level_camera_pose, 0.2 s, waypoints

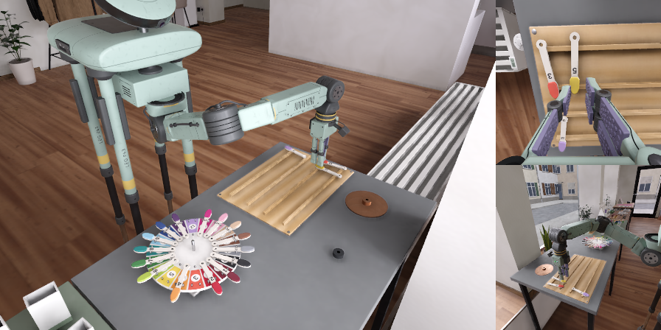R 243 635 999, 0 100 -1, -67 -1 -74, 23. Base. Camera 690, 0 55 83, 100 1 0
R561659500500600499433499426023 B500500500

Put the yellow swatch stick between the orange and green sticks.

R562661501500600500433500425023
